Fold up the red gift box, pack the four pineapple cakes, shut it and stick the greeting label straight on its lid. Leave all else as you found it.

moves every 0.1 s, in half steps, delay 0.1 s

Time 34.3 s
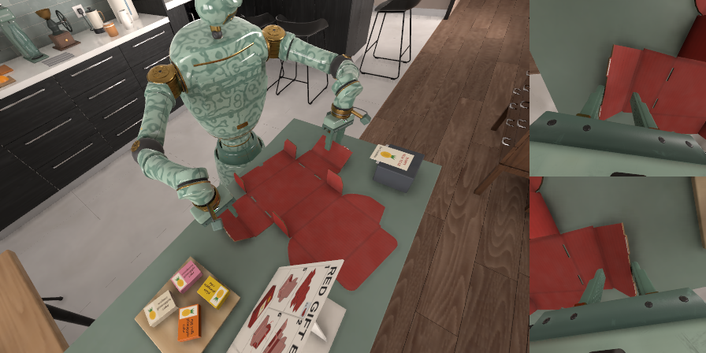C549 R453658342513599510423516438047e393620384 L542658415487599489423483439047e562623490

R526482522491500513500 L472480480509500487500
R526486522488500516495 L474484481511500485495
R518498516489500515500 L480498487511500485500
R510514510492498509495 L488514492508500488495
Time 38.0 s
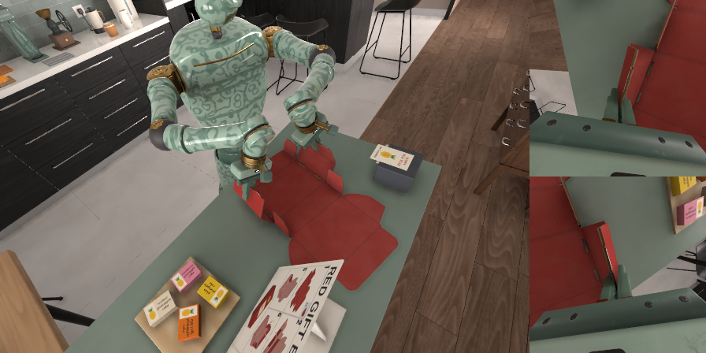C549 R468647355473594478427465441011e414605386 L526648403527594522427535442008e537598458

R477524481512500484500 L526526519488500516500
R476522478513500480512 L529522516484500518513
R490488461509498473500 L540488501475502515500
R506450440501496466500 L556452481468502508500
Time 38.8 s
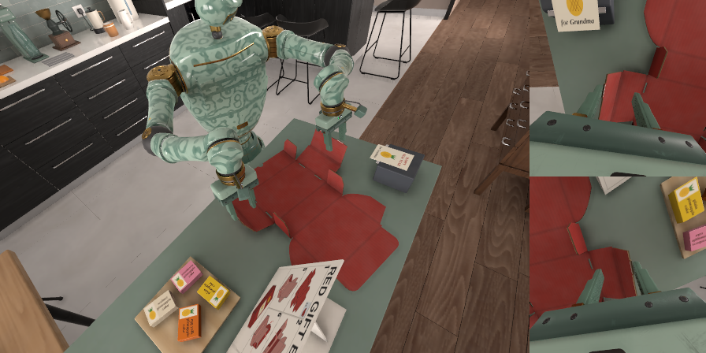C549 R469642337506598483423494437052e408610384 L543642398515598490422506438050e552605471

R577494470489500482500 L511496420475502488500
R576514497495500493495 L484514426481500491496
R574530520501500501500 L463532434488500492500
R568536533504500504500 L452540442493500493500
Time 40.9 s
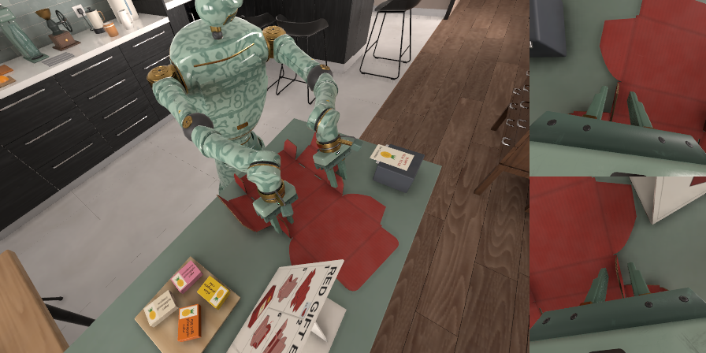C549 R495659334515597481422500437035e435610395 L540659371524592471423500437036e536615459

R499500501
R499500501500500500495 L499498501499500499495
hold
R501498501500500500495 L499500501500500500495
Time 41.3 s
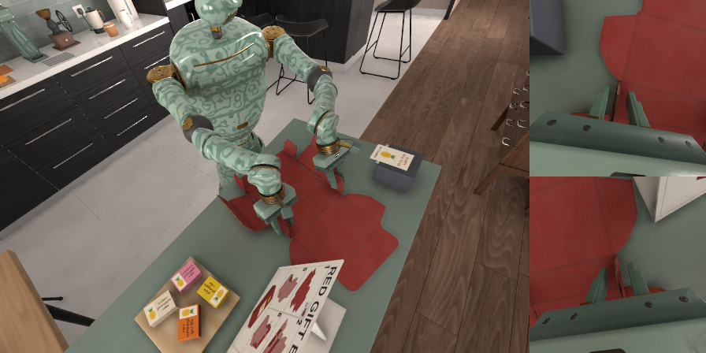C549 R495660335516597481422500437031e435611395 L540660371525592470423500437031e536616459

hold
R499498501499500499495 L499498501500500500495
hold
R497500500500500500495 L500498500500500500495
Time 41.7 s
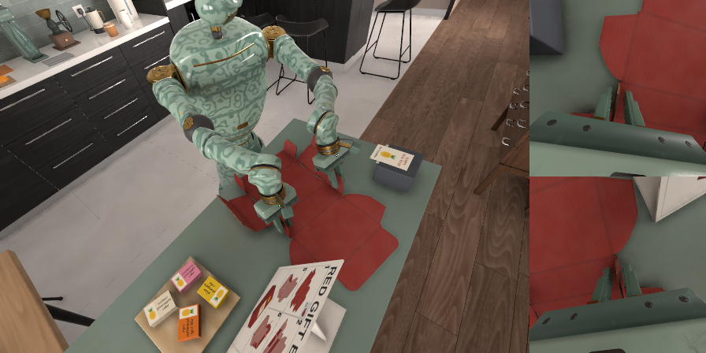C549 R495660335516597481422500437021e434612395 L540660371525592470423500437021e536616459

hold
R500496503500500500495 L499498501499500501495
L499498501
R499498501500500500497 L499498501500500500497
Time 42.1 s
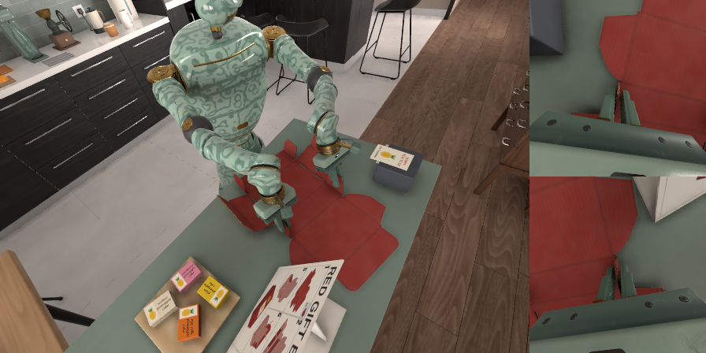C549 R495660335516597481422500437011e434611395 L540660371524592470423500437011e536616459

R500500500
R500498500500500500497 L499498501500500500497
hold
hold
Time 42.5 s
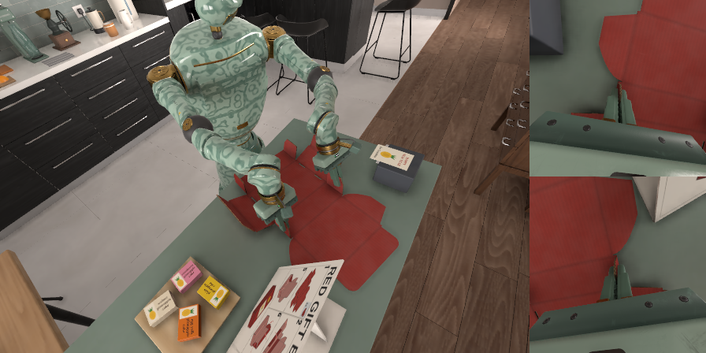C549 R495660334516597481422500437002e434611395 L540660371524592470422500437002e536616459

hold
R499496504493500496500 L500494503494500495500
R499492510487502491500 L500492508487500488500
R495490517481502485500e411544464 L500488511482500484500
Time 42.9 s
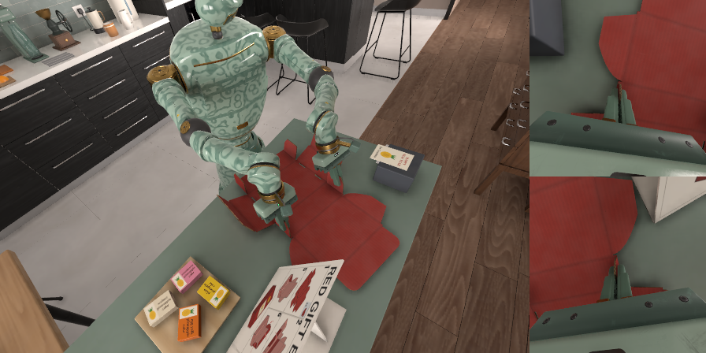C549 R495659335519595476422500437002e428616392 L540660372528590466422500437002e539618461

R495488523478502482500e415538471 L502486515478502482500
R495488526477502481500 L502486518475502480500
R495488526475502480500 L501486520474502478500
R492488523474502478500 L499488518472502477500
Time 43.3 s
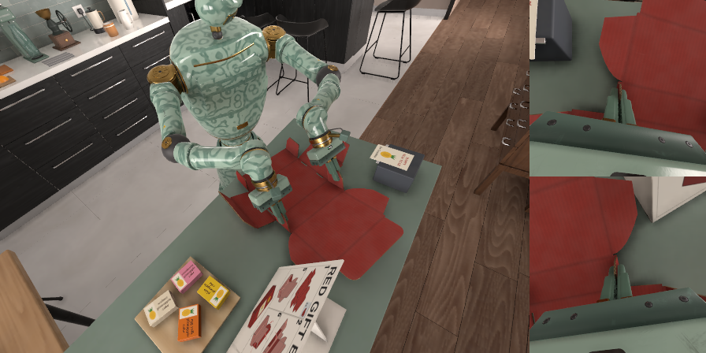C549 R495657339528588462421499439002e415621388 L540657375537580453421500438002e545620467

R492490520474500478500 L496488516472500480513
R495494514482498487500 L498492511481500485500
R497498506493498493500
R500500500
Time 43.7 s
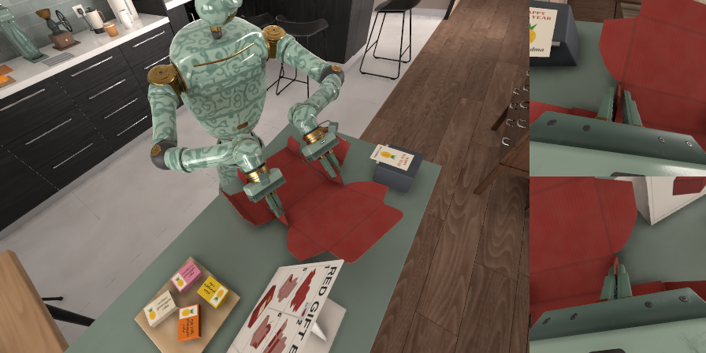C549 R493656343538578450421500439002e403627387 L539655378545567441420500439015e550624473

L500500500500500500515
hold
R500496500497500497500 L499500501501500501500
R496494504487500491500 L495502506512500511500
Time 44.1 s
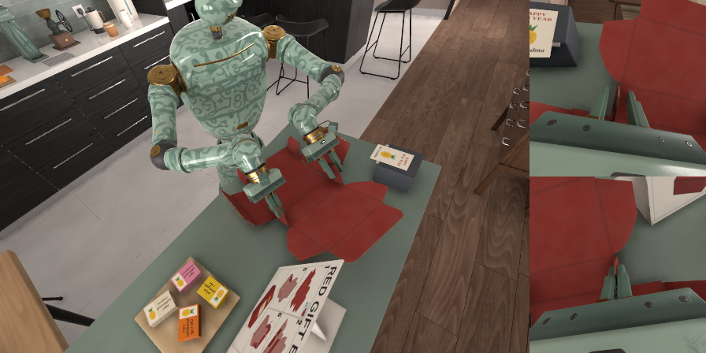C549 R493656343538578450421500439002e403627387 L539656378545567441421500439030e550624473

R492494509477500484500 L490504510525500520500
R489494512472500480500 L489504512532498524500
R491494513471500479500 L488502513532500524500
R491494516472500480500 L489504515531500526500
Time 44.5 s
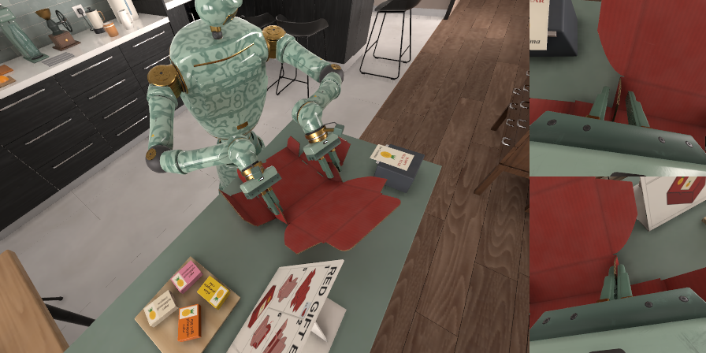C549 R492654344546565440420500439002e397631388 L538657379535582454421500439030e549622470

R492496514475500480500 L491502516531500526500
R492496512480500484500 L488502516532500524500
R493498507485498489500 L486502515532500524500
R496498504491498495500 L486502515532500524500
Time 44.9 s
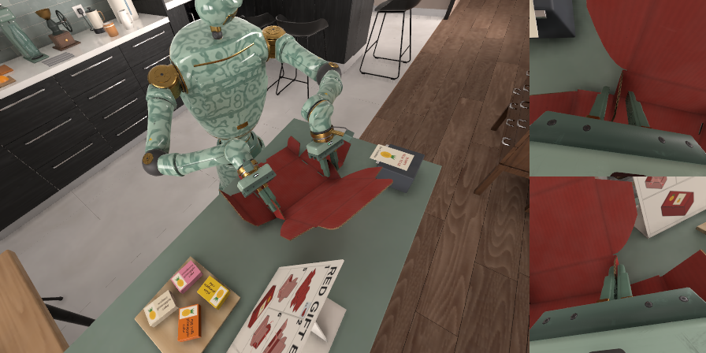C549 R490654347553549431420500440002e390637390 L536658382520595474421500439030e545618466

L488500516532500524500
L488498516532500524500
R500500500499500499500 L489500515529500524500
L493498510519500515500
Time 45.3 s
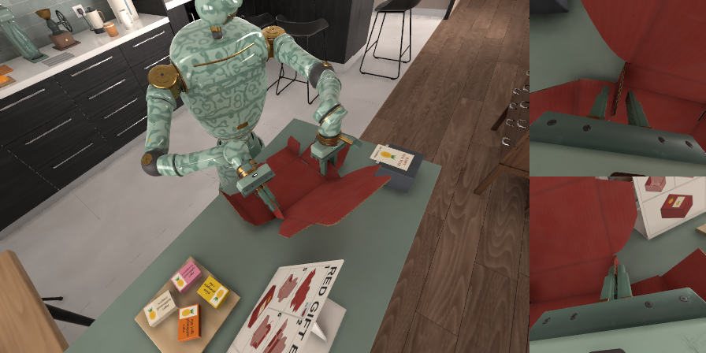C549 R490654347554547430421500439002e389638391 L533658385500600499421499439030e535612458

hold
hold
L500500500499500499495
hold
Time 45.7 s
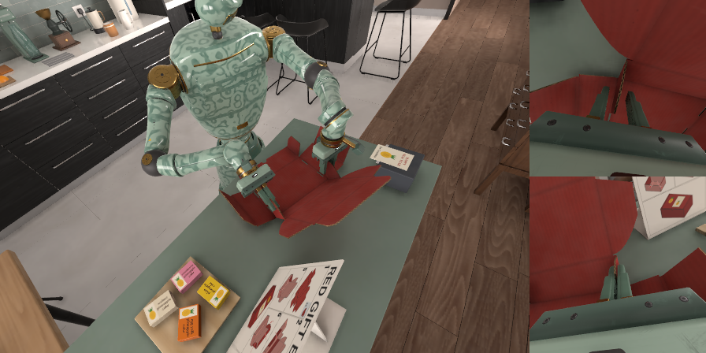C549 R490654347554547430421500439002e389638391 L533658386498600502421500439025e533611456

L499500501500500500495
hold
L500498500500500500495
L500498500
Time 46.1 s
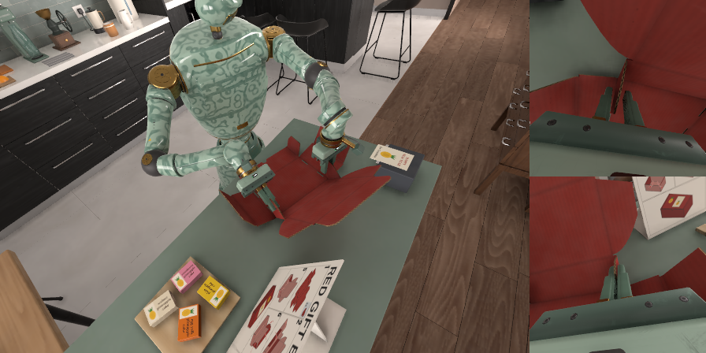C549 R490654347554547430421500439002e389638391 L533658386498600503421500439015e533611456

L500498500500500500495
hold
L499498501500500500497
hold
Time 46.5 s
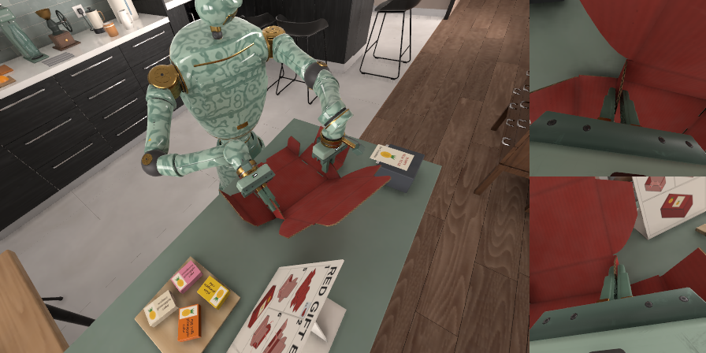C549 R490654347554547430421500439002e389638391 L533658386498600503421500439004e533611456

L499500501500500500497
L500500500
R500498503499500499540
R500498503499500499540
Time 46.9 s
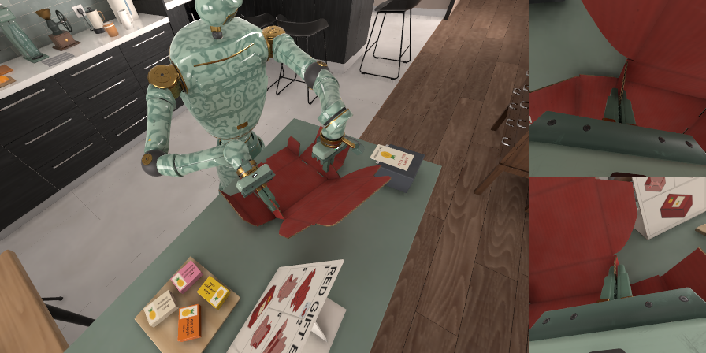C549 R490654347554547430421500439005e389638391 L533658386498600503421500439002e533611456

R500498500499500499530
L499500501499500499505
R496496504501500501503
R482480519512500508500
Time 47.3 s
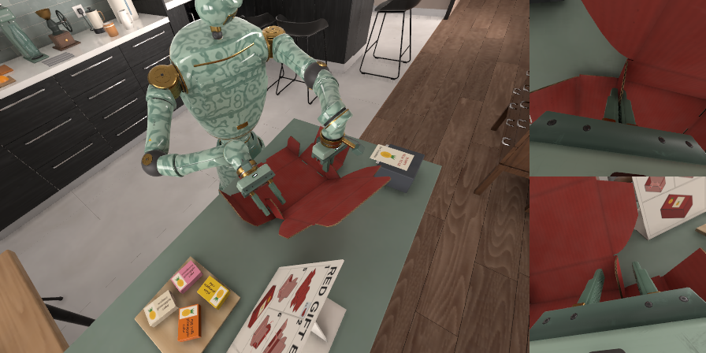C549 R490654347554547430421500439053e389638391 L533658386498600503421500439002e532611456

R466462537520500516500
R454456553522500518500 L499500501490498493500
R449466564520500516500 L496502504481498485500
R443478573515500511500 L495504509475500483500e561522543
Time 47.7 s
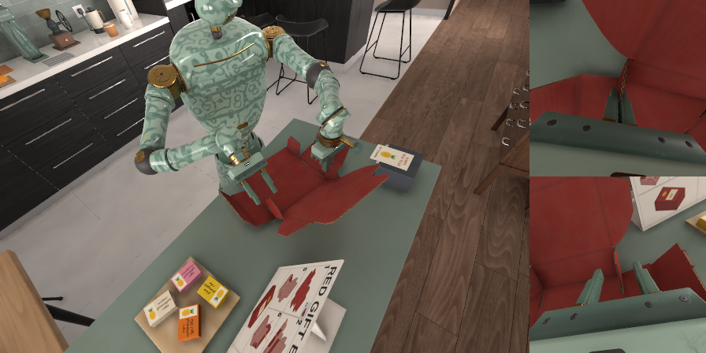C549 R481647357548562438421500439053e385632388 L532658386503600497421501439002e537613459

R442488577 L493504510475500483500
R443502573499500501500 L495504509475500483500
R450514566493500496500 L493504507477500481500
R461530551485500489500 L495506509477500481500
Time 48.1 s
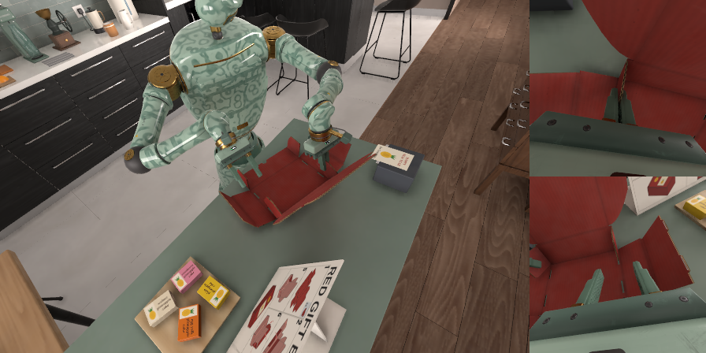C549 R471646370547563438421500439053e378631389 L531659388514597482421500439002e545616465

R472542539480502484500 L495504509478502482500
R480548531474502481500 L496504504
R484550529472500480497 L499502501496500496500
R485548525472500480500
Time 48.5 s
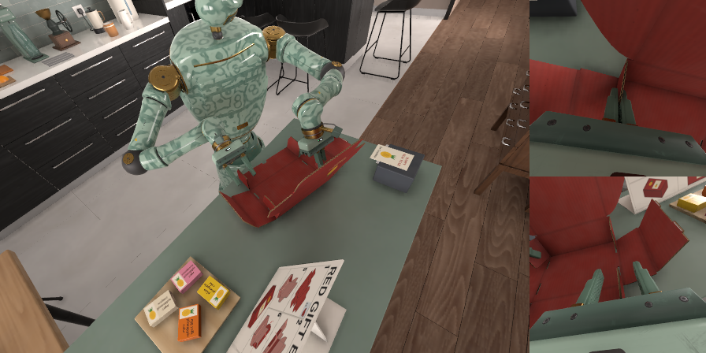C549 R466655378553547429420500440053e369639395 L530660390522593471421500439002e549619470

R487544523475500480500
R491530519482498487500
R493514510490498493500
hold
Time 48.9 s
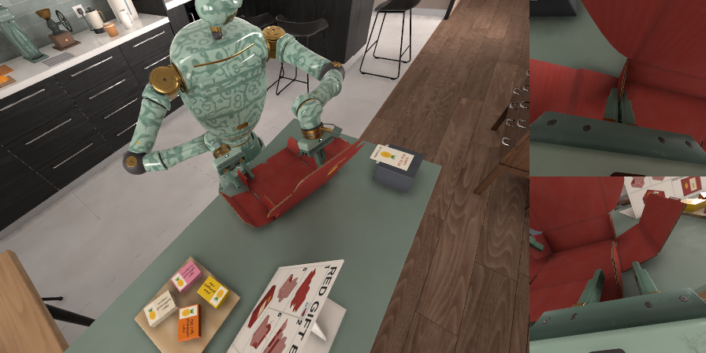C549 R463663382558529424421500439050e362646402 L530660390522593471421500439002e549619470

hold
R501500501
hold
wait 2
R501500499497500497495
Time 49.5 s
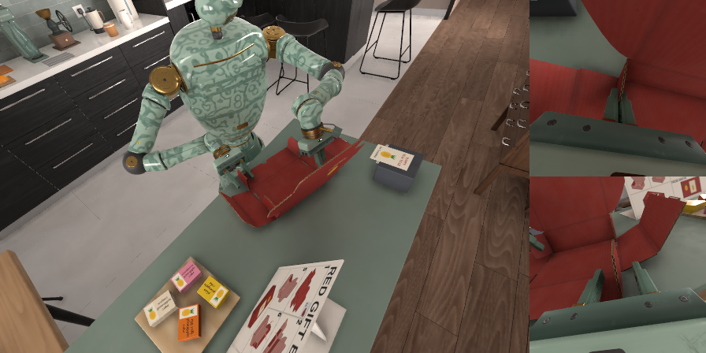C549 R463663382558528424421500439050e362646402 L530660390522593471421500439002e549619470

R503500494494500495500
R501500496494500497495
hold
R501498501500500500495
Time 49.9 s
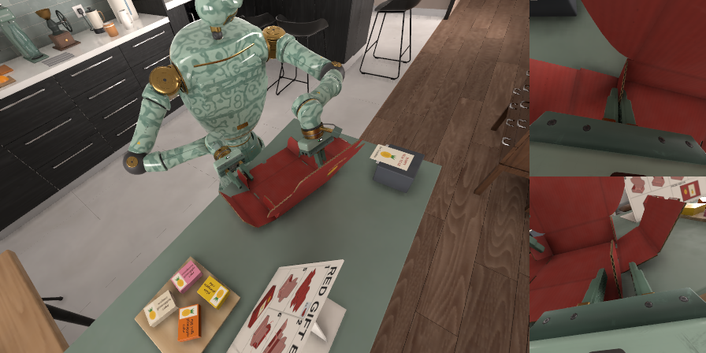C549 R464663381559525423421500439040e362646403 L530660390522593471421500439002e549619470

hold
R500498500500500500495
hold
R499500501500500500495
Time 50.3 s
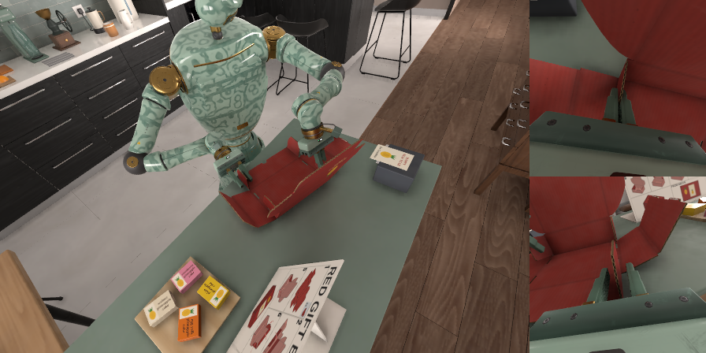C549 R464663381559525423421500439030e362646403 L530660390522593471421500439002e549619470

hold
R499500501500500500495
hold
R500498500500500500495
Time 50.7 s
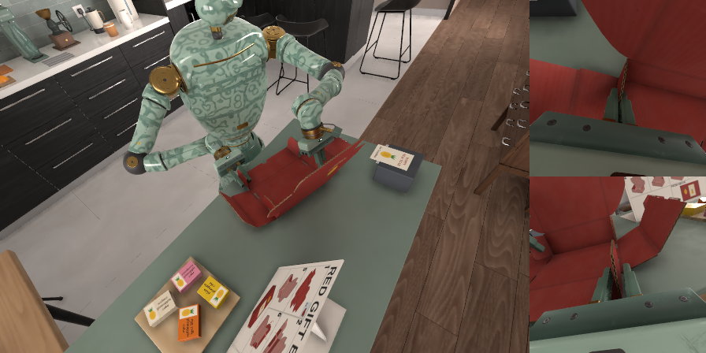C549 R464663381559525423421500439020e362646403 L530660390522593471421500439002e549619470

hold
R500498500500500500495
hold
R499498501500500500497
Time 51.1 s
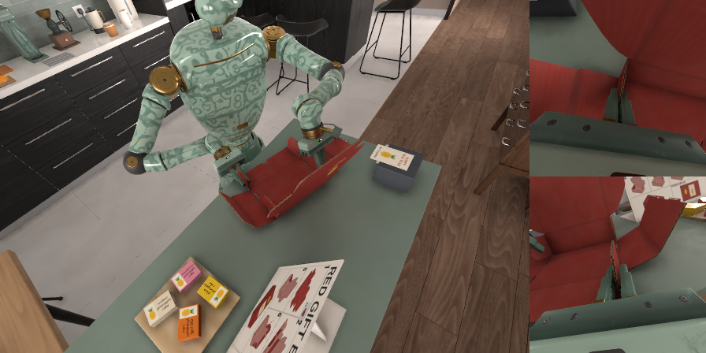C549 R464663381559525423421500439010e362646403 L530660390522593471421500439002e549619470

hold
R500500503500500500497
hold
R501500501
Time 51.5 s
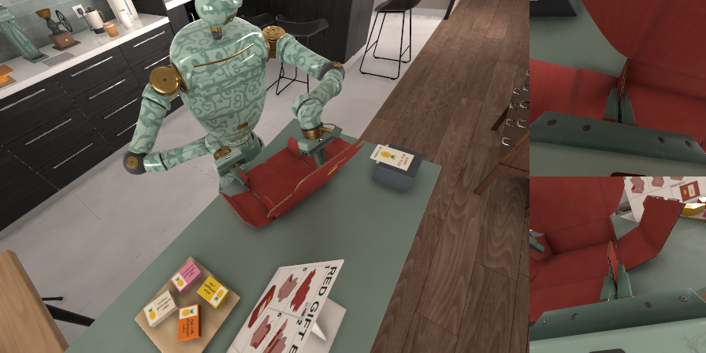C549 R464663381559525423420500439002e362647403 L530660390523593471421500439002e549619470

hold
R501498499509500505500
R504498496516500512505
R504496496519500515500
R504496496519500515500
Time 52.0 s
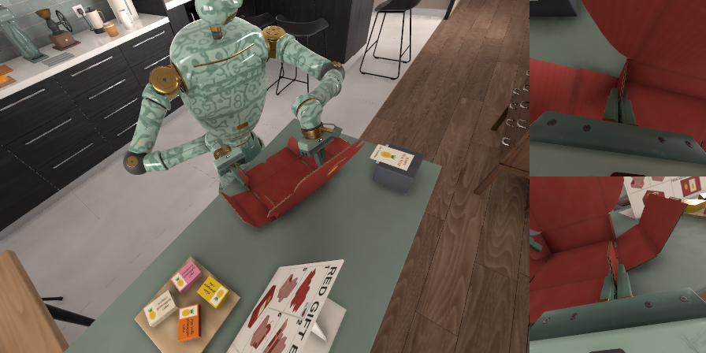C549 R464663381557532424420500440002e363646402 L530660390523593471421500439002e549619470

R504496496520500513500
R504496496520500513500e516480480
R504496496520500516500
R504498496520500516500
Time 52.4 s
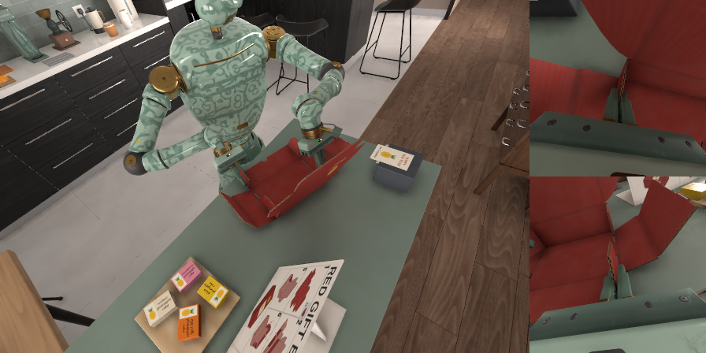C549 R465662380553548430420500439002e366643398 L530660390523593471421500439002e549619470

R504498496522500515500
R504498496522500515500
R504498496520500516500
R504498496520500516500
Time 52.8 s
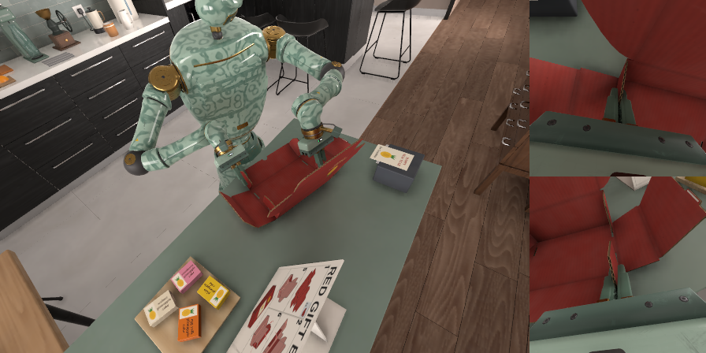C549 R465662379547563438421500439002e370639395 L530660389523593471421500439002e549619470

R504498496522500515500
R504500496522500515500
R504500496520500516500
R504498496520500516500
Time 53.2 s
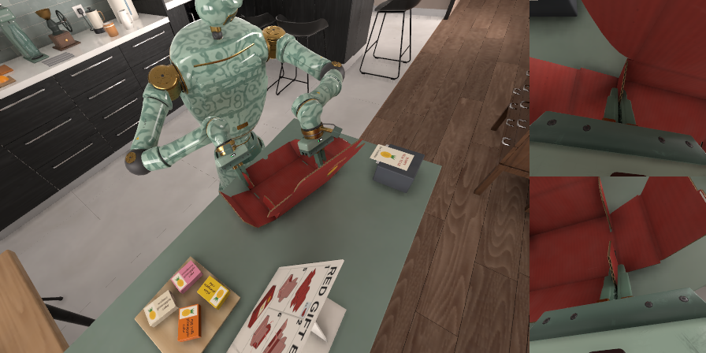C549 R466662378539576449421500439002e375635391 L530660389523593471421500439002e549619470

R506498497522500515500
R504500496522500515500
R504502496522500515500
R504502496520500516500
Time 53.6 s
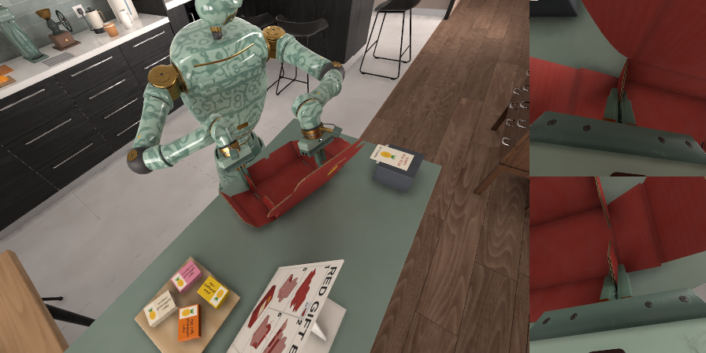C549 R467662377530587461421500439002e381631388 L530660389523593471421500439002e549619470

R504500496520500516500
R504500496522500515500
R504502496522500515500
R504502498522500515500
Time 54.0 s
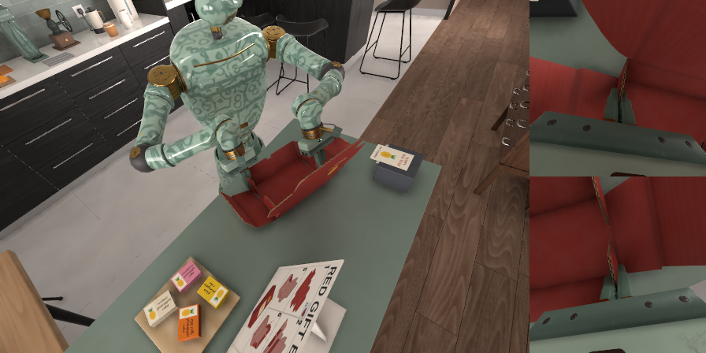C549 R468662376518595476421500439002e388626386 L530660389523593471421500439002e549619470

R503502497520500516500 L499500501497502497500
R503502497520500516500 L499500501496502496500
R504502496520500513500 L497500503493500496500
R504502496520502513500 L497500503494500495500
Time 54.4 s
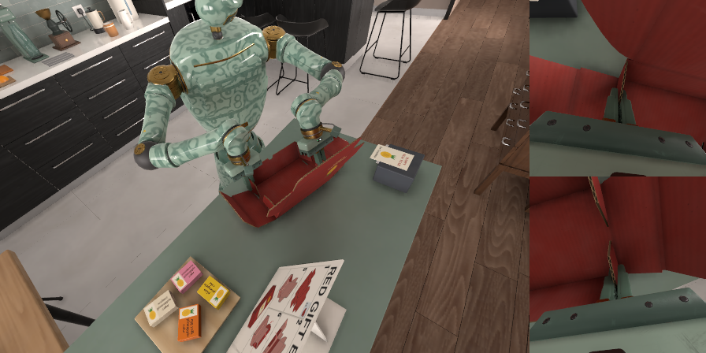C549 R469663375508599489421500439002e393623385 L530660390524592469421500439002e549619470

R503504497520502516500 L497502503493500493500
R503504497520500516500 L497502503490502493500
R504502498519500515500 L496502504490502493500
R504502498518500513500 L496502504491502492500
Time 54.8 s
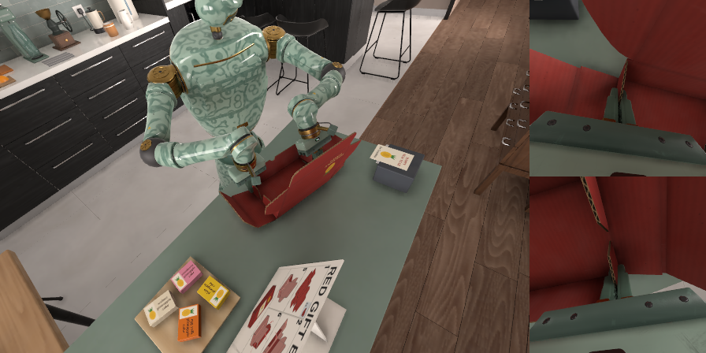C549 R469664374496600505421500439002e402619385 L530661390528589463421500439002e551621472

R501500499513500509500 L496504504485500489500
L495504506482502487500
L495504506482502487500
L496504504485500486500
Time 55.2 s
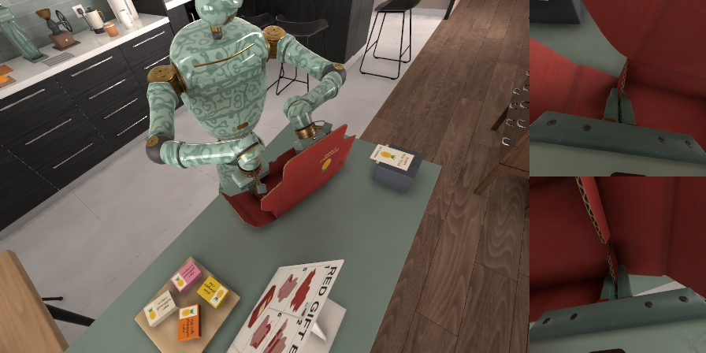C549 R470664374490599512421500439002e405618385 L529662391534583456421499439002e552623474

L497502503490500490500
hold
hold
hold
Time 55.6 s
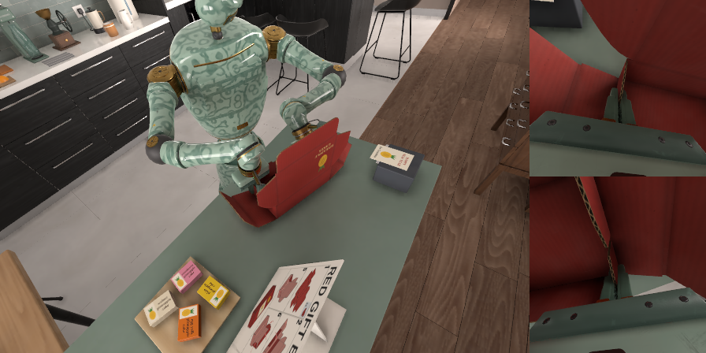C549 R470664374490599511421499439002e405618385 L529662392538578450421499439002e552625475

R500498503501500499528
hold
hold
hold
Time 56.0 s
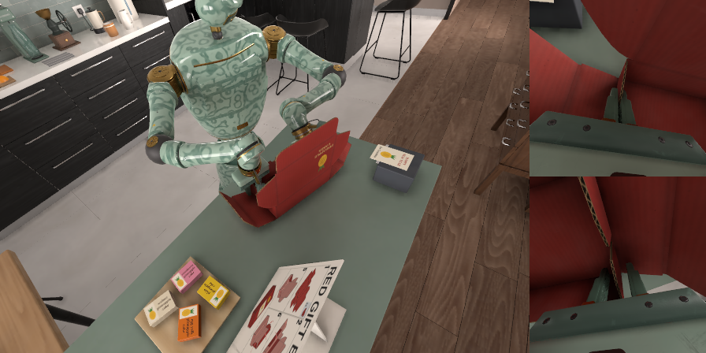C549 R470664374491599512421500439030e405618385 L529662392538578450421500439002e552625475

R501478499495502493500
R504442496487502482500
R504414490479504473500
R502410486479504470500
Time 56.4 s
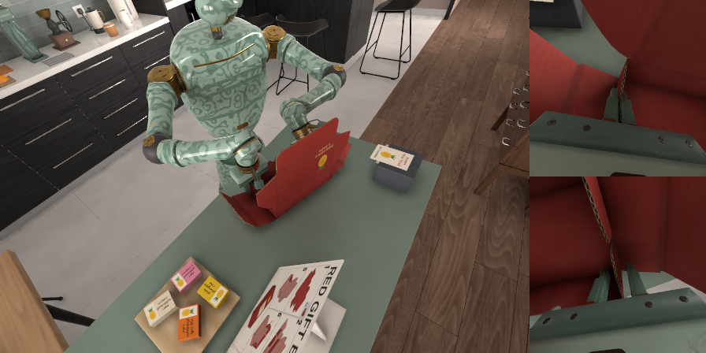C549 R470656373500600506420503440030e399615384 L529662391538578450421500439002e552625475

R499418472479504470507
R491434454479504470500
R482450431479504470512
R472464412480502471500
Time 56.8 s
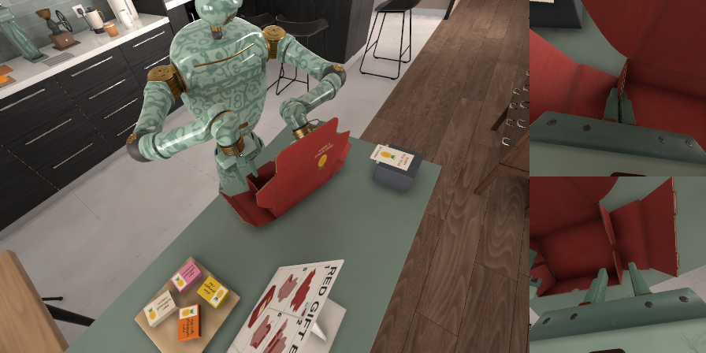C549 R470642367519598492420511441037e392613383 L529662392538578450421500439002e552625475

R465476402481502474510
R458486401481504477500
R445496409485504481500e458532513
R432508418491502489500
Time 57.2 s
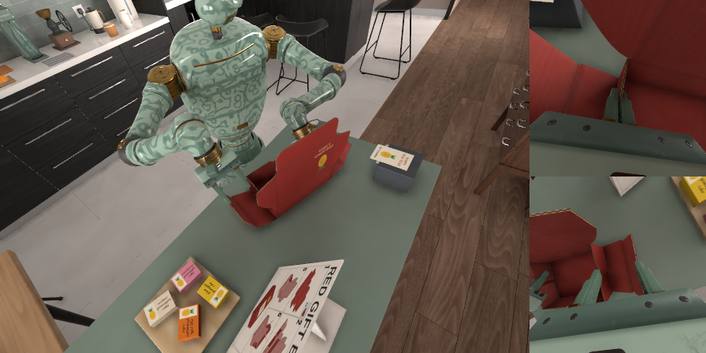C549 R463636348537590479422518441060e382618384 L529662392538578450421500439002e552625475

R429526432496500496500
R439542449497500497500
R461562472499500499496
R487580493501500499500
